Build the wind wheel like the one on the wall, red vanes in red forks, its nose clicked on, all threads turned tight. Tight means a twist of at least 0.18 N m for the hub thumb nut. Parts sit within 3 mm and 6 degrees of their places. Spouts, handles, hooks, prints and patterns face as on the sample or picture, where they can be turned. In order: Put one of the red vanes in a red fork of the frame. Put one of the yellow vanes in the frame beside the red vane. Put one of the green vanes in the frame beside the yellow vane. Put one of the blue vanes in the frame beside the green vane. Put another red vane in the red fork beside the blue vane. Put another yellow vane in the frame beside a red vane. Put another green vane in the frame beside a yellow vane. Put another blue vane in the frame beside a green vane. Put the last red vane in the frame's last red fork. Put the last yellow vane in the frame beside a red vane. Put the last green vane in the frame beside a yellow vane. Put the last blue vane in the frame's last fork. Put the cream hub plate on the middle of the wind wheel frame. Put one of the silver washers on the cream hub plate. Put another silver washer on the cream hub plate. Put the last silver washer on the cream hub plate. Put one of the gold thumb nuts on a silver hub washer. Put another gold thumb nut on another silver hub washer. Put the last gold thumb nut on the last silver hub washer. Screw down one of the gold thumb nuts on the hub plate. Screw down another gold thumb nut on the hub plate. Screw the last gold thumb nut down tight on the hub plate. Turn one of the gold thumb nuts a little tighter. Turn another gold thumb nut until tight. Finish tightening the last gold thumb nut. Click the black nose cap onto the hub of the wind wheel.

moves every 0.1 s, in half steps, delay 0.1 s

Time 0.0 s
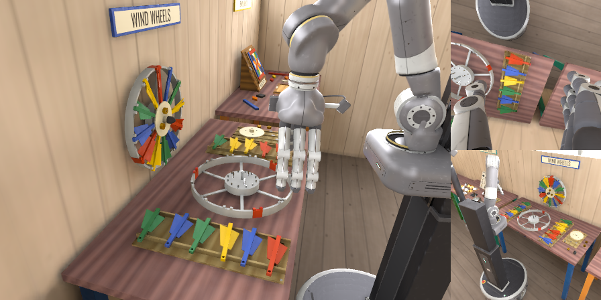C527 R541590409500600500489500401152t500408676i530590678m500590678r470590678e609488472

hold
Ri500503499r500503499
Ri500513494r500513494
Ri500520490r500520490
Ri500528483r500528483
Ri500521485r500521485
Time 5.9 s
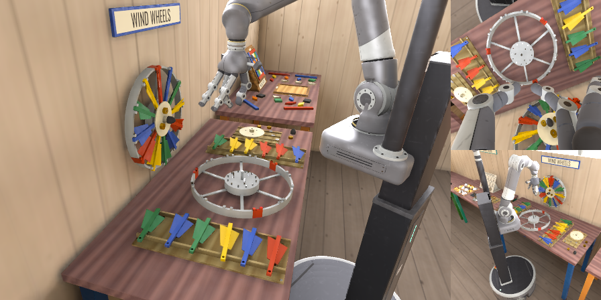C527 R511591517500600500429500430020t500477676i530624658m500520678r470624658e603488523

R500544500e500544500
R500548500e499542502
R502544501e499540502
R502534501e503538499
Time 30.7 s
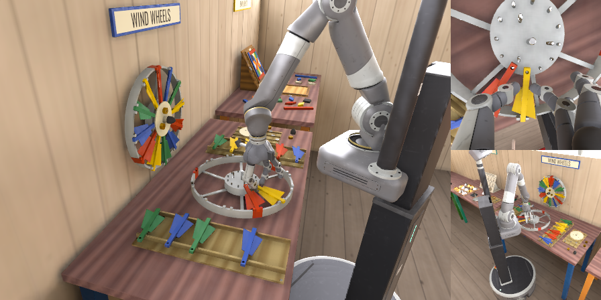C527 R534660498508600505569491572019t500476675i530597675m500518678r470596676e581508500

R465444452496460500500t500502500i500520488m500502500r500518489
R449456436496446500500t500501500i500516489r500515490
R440476424496434500500i500513490r500513490
R437490418493428500500i500509493r500511491
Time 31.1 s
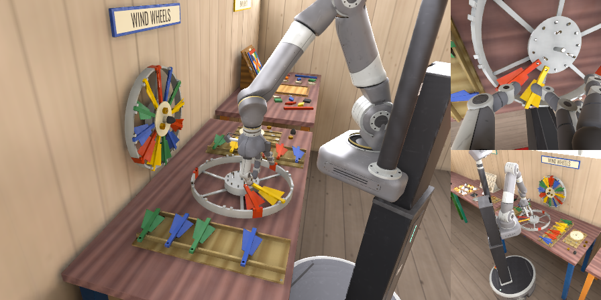C527 R526651487506600505542493590020t500477675i530617663m500520678r470615665e584506499

R436498415493428500500
R434500414495428501500i500503498
R434500414494426503500
R434500414495426504500r500501499
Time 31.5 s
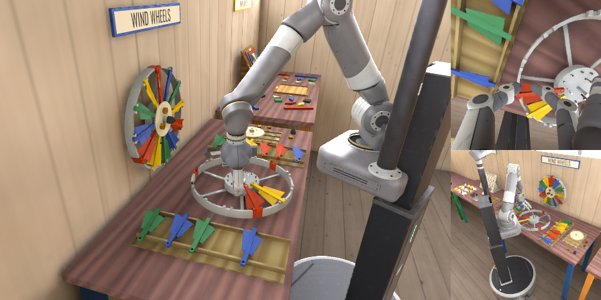C527 R511650468504600504486497599020t500477676i530625657m500520678r470624658e574512496

R436500415496426502500
R436500415496426502500i500501499
R433504416497428505500
R437508418497430505500e446552481
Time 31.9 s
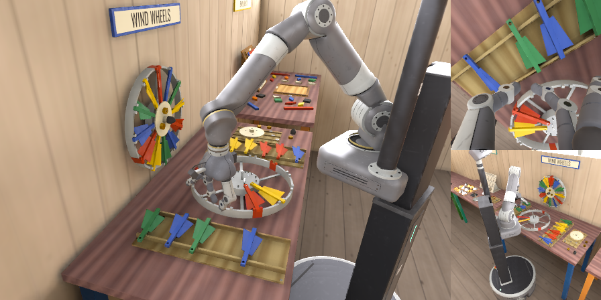C527 R496650449501600502434499575020t500477676i530623658m500520678r470624657e563521492

R444524424498434503500e446560481
R449542436500444504500
R464552454500460504500
R479550472498476503500
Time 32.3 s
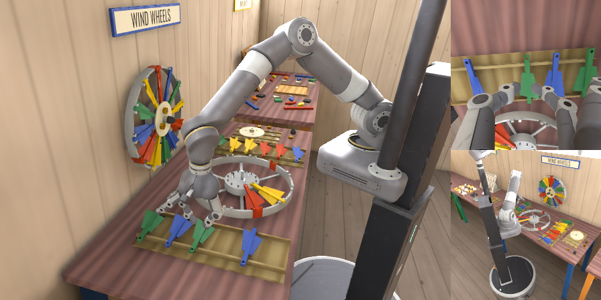C527 R484657433498600502407497537020t500477676i530623658m500520678r470624657e551534487

R491540488499488502500
R498526496
R500512500499500502500
hold
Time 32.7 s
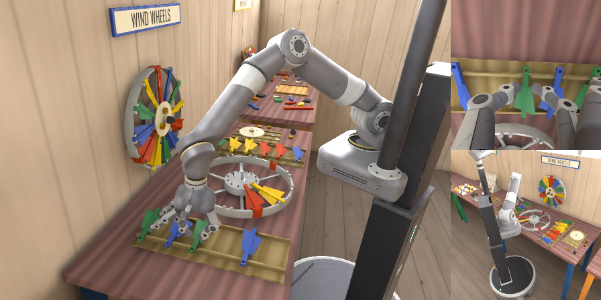C527 R482665430497600501404497529020t500477676i530623658m500520678r470624657e546541483

hold
hold
hold
R500504500
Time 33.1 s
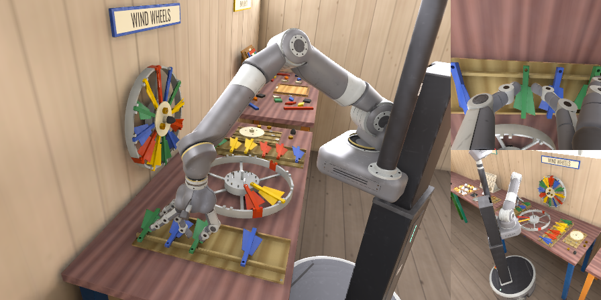C527 R482665430497600501404496529020t500477676i530623658m500520678r470624657e546541484

R500510500
R499516502
R499518502
R500516500
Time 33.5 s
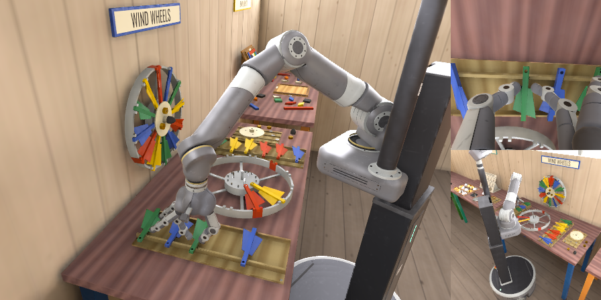C527 R482667431497600501404496529020t500477676i530623658m500520678r470624657e546542483

R500512500
R501506505
R503502511
R501500505
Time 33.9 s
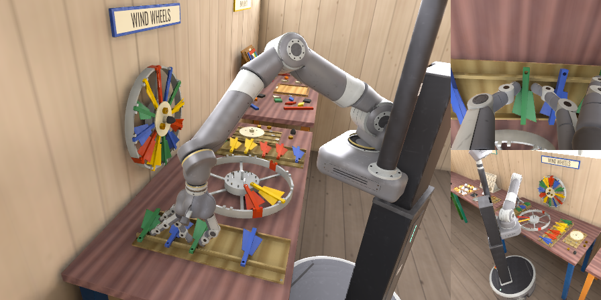C527 R482670431497600501404496529020t500477676i530623658m500520678r470624657e545544483

R499500497
R499504495501500503500
R499506497
R503506499501500505500
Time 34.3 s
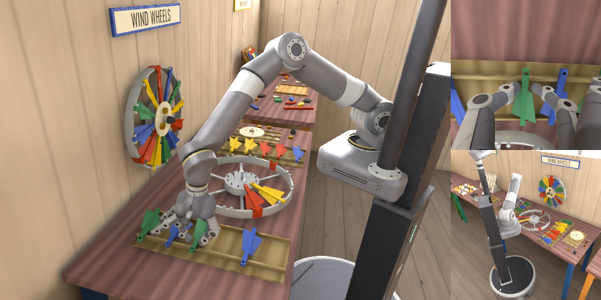C527 R481670431495600501405495529020t500477676i530623658m500520678r470624657e545543483

R502506501
hold
hold
hold
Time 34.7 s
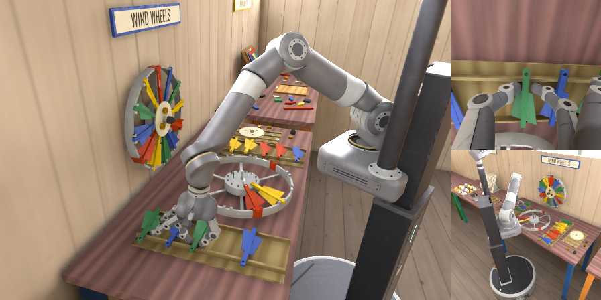C527 R482671431493600502405493529020t500477676i530623658m500520678r470624657e545543482

R500500500
Rt500503500m500496500
Rt500504500m500495500
Rt500504500m500495500
Rt500504500m500495500
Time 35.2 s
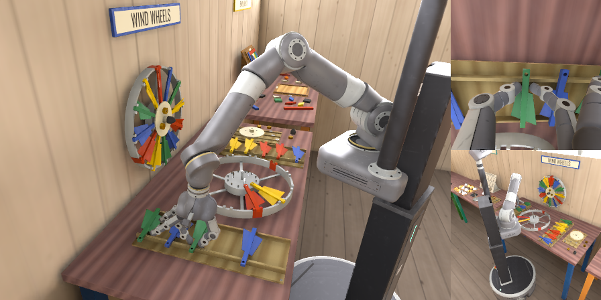C527 R482671431493600502405493529013t500480676i530623658m500516678r470624657e545543482

Rt500504500m500495500
Rt500504499i500501499m500493497r500499501
Rt500512495i500498502m500481491r500496504
Rt500519490i500494505m500469483r500493506
Rt500521489i500491507m500468482r500492506
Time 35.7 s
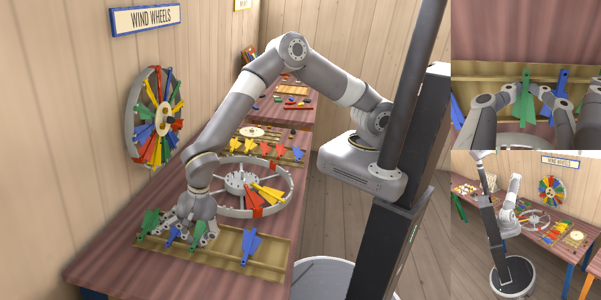C527 R482671431493600502405493529009t500482676i530622659m500514678r470623658e545543482

Rt500521490i500491507m500467482r500492506
Ri500494504r500492506
Ri500497502r500492505
R502496501r500492505
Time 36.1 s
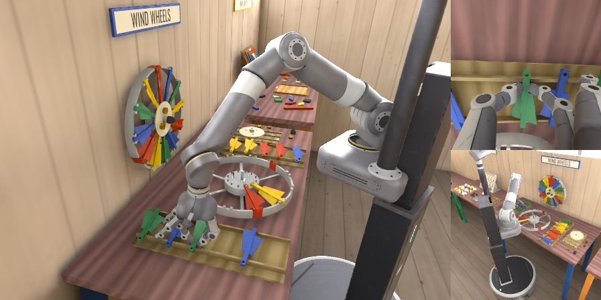C527 R482671431493600502405493529007t500483675i530609669m500514678r470614665e545543482

R502484501r500492505
R502470504500502500500r500492505
R511454513500508500500i500502498r500492505
R520440525500516500500r500492504
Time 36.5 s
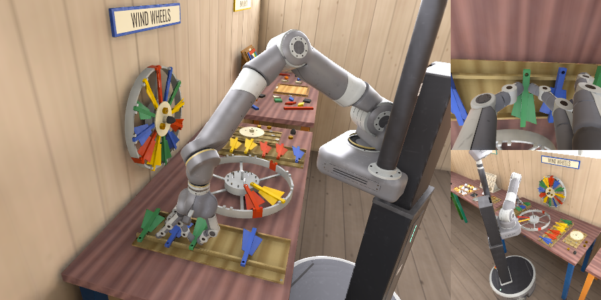C527 R482668431493600502405493530007t500483675i530606672m500514678r470604672e547541483

R532432544498524499500
R545434558499532497500
R554452570499540497500r500498501e551438540
R558470575499544497500
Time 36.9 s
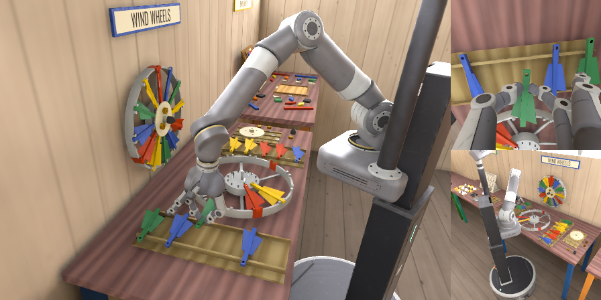C527 R489654440494600502412493547007t500483675i530602674m500514678r470596676e556528489

R561486583500546496500
R565496588500548496500
R566500586500550496500
R566500586500550496500
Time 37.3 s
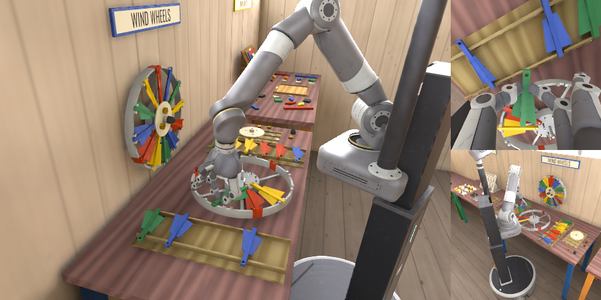C527 R503650458496600503434495575007t500483675i530602674m500514678r470595676e568516496

R566500586501548498500
R566500586501548498500
R566500586502550497500
R563500587502550497500
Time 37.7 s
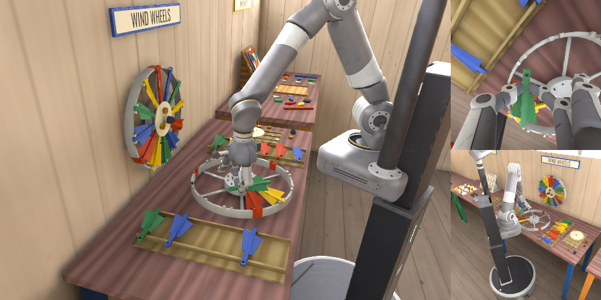C527 R518650477499600504467496594007t500483675i530602674m500514678r470595676e580508500

R563500587502548497500
R566502586504548498500
R561512579504544498500
R554524570504540498500
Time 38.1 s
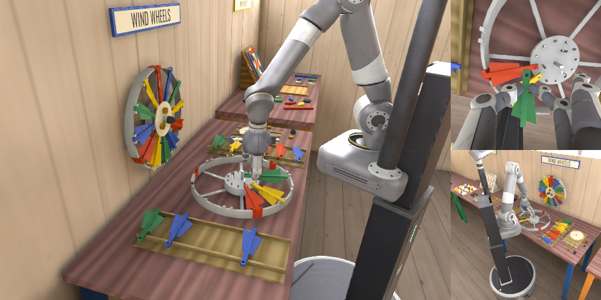C527 R532651497502600505505495600007t500483675i530602674m500514678r470595676e591503503

R539536552503530499500
R523544532503518499500
R511538513
R503526502
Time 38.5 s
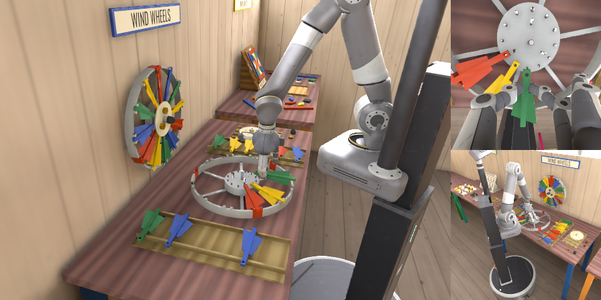C527 R541658509504600505528494596007t500483675i530602674m500514678r470595676e589504506

R500510500500500500500
R500502500
hold
hold
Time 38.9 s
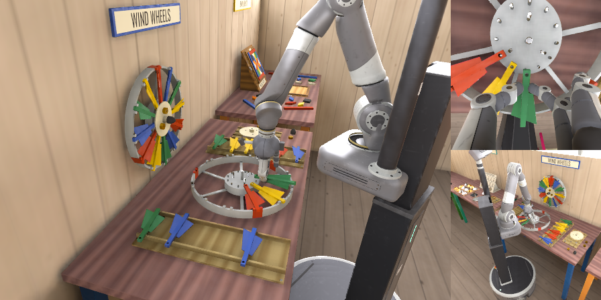C527 R542662509504600505529494596007t500483675i530602674m500514678r470595676e586506506

hold
R500504500
R498508499
R498512499
R500514500
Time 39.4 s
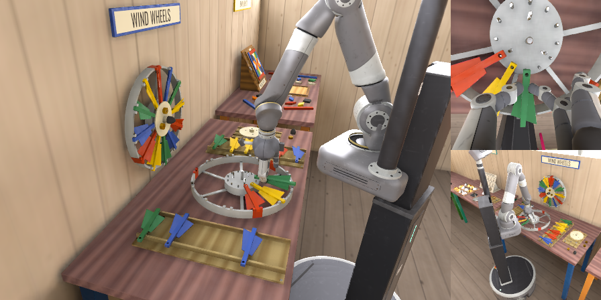C527 R542662509504600505529494596007t500483675i530602674m500514678r470595676e585506506

R500514500
R500514500
R500512500
R500508500
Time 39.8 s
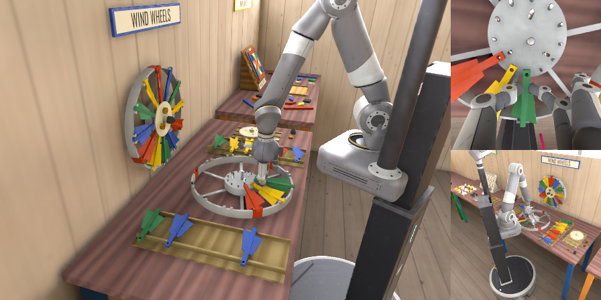C527 R541666509504600505528494596007t500483675i530602674m500514678r470595676e582508506

R500504500
hold
hold
Rt500510496i500503498m500482492
R499500502t500499500i500501500m500499500
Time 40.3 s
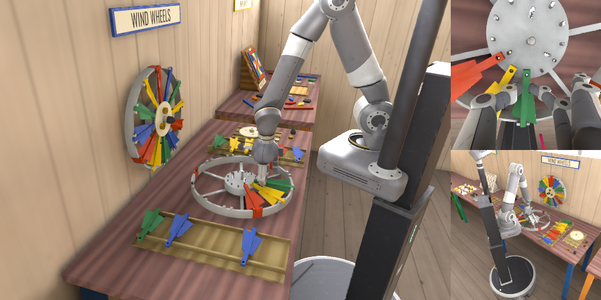C527 R542667509504600505529494596007t500483675i530602674m500514677r470595676e581508506

Rt500498500m500501500e499502509
Rt500498500m500503500
Rt500498500m500503500
Rt500498500m500503500r500502499
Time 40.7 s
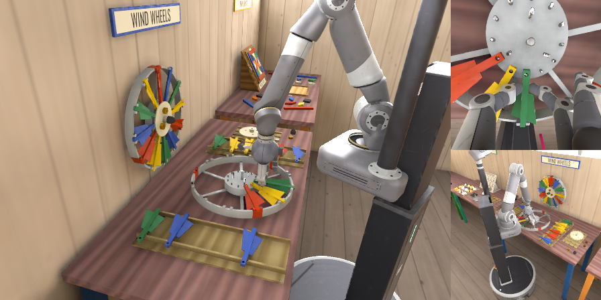C527 R541667509504600505529494596013t500481675i530602674m500516678r470595676e581508507

Rt500498500i500504498m500503500r500505497
Ri500512492r500516491
Ri500515489r500519489
Rt500499501i500510493m500501500r500519487
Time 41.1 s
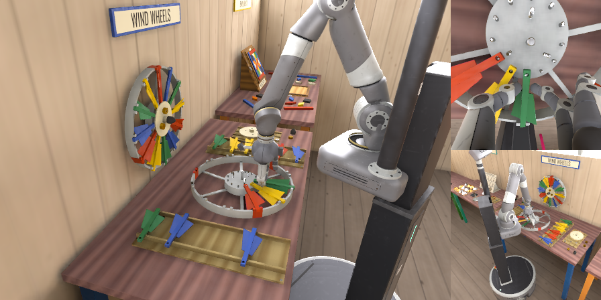C527 R541667509504600505529494596018t500479675i530611668m500520678r470609669e581508507

R499498502
Ri500505496r500506495
R500500500i500506495r500504497
Ri500506494r500504498
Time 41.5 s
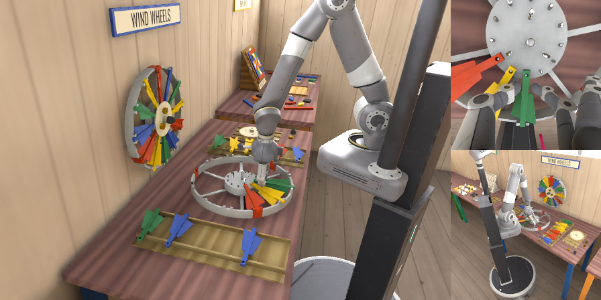C527 R541667509504600505529494596019t500478676i530617664m500520678r470620661e581508507

Ri500506494r500504497
R500492500i500505496
R502478501500498500500
R507460508500492500500
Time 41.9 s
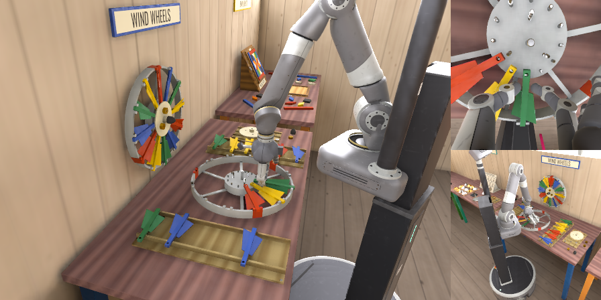C527 R541665509504600505528494596019t500478676i530624657m500520678r470624658e581508507

R516446521498486499500
R527442538498474499500
R537450556498458499500
R542464568497450498500
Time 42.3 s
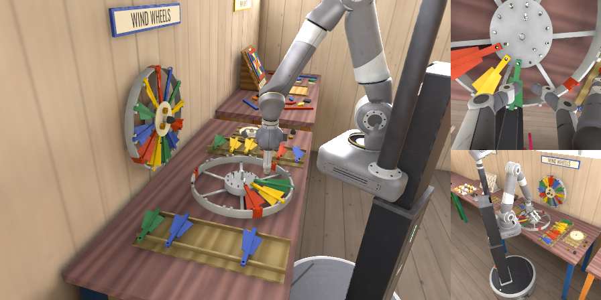C527 R546654515503600505512494599019t500478676i530625657m500520678r470624657e595502508

R545482574497448498500
R546494577497446501500
R547500575497446501500
R549500576498446499500
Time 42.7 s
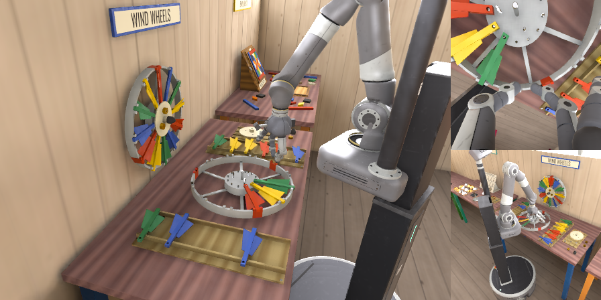C527 R556650532501600503472497596019t500478676i530625657m500520678r470624657e606499510

R551500575500446500500
R551500573500448500500
R553500569500448500500
R554502570500446500500
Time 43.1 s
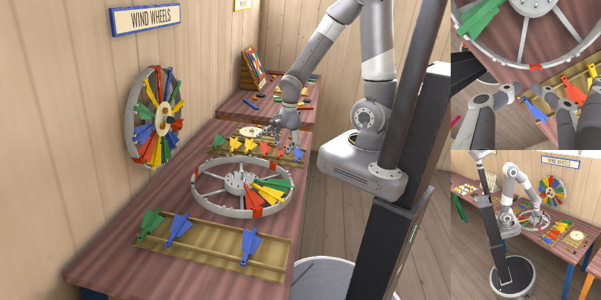C527 R567650548499600502436498577019t500478676i530625657m500520678r470624657e611499514

R558504572500446500500
R560514569502448501500
R560532560502448501500
R549546547502456501500
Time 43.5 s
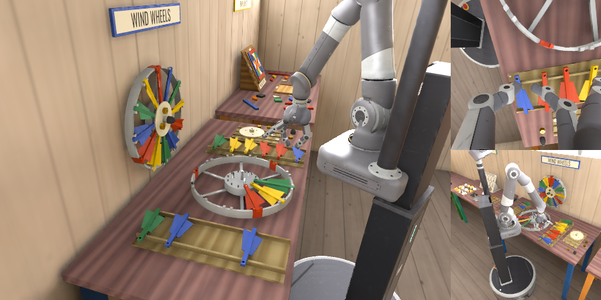C527 R580653563497600501411497545019t500478676i530625657m500520678r470624657e615500520

R533552531502470501500
R519546515503484499500
R509532505501494498500
R501518498
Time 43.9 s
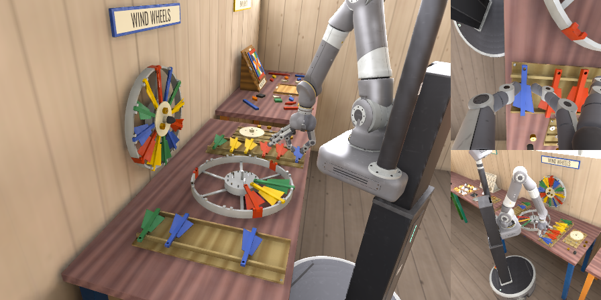C527 R587663569496600501404496526019t500478676i530625657m500520678r470624657e614504534

R500508500
hold
hold
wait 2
R500504500
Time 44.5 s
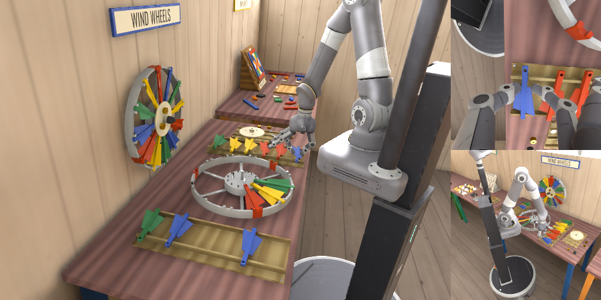C527 R587665569497600501404497526019t500478676i530625657m500520678r470624657e613505537

R500510500
R500514500
R501516498
R501514498
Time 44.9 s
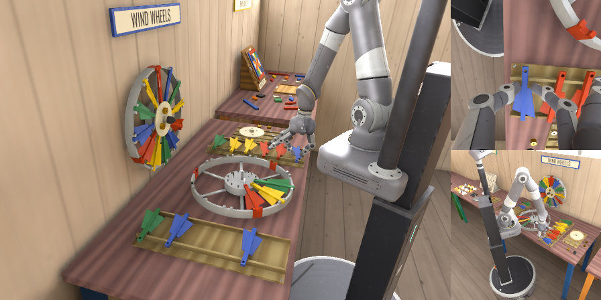C527 R587667569497600501404497526019t500478676i530625657m500520678r470624657e612506539

R502512501
R501506505
R503502511
R503500511
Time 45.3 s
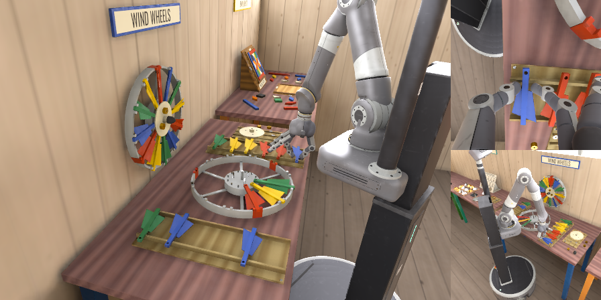C527 R587670570497600501404497526019t500478676i530625657m500520678r470624657e611508541

R502500508
R501500503
R499500497502500501500
R498504496501500505500
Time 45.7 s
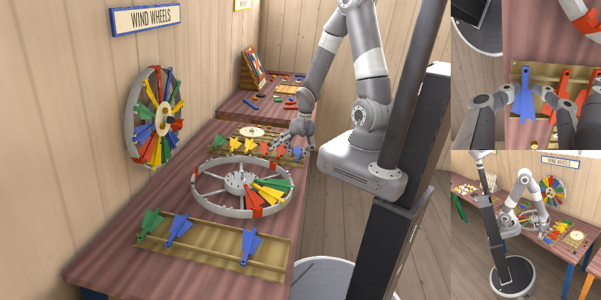C527 R588670571497600501404497526019t500478676i530625657m500520678r470624657e611508542

R499508497502500508500
R503508499502500508500
R503506499502500508500
hold
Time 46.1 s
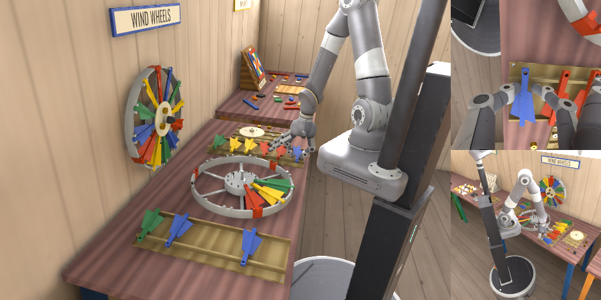C527 R588671571491600502404491526019t500478676i530625657m500520678r470624657e615509544

hold
hold
Rt500505500m500496500
Rm500495500
